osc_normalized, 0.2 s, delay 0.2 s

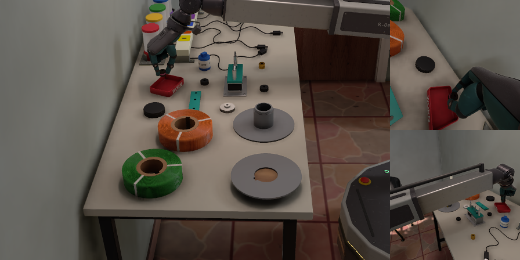R 915 1 66, 0 0 -100, 94 33 0, 0, tips 15 35 121, 16 65 122, 7 33 70, -8 29 64, -17 31 57. Base. Camera 756 1606 954, 4 -82 -57, -100 0 -6

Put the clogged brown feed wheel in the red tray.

[0.000, 0.000, -0.003, 0.000, 0.000, 0.000, 1.00, 0.000, -0.037, 0.012, -0.001, 0.039, 0.007, 0.000, 0.000, 0.007, 0.000, 0.000, 0.000, 0.000, 0.000, 0.000, 0.000, 0.000, 0.000]
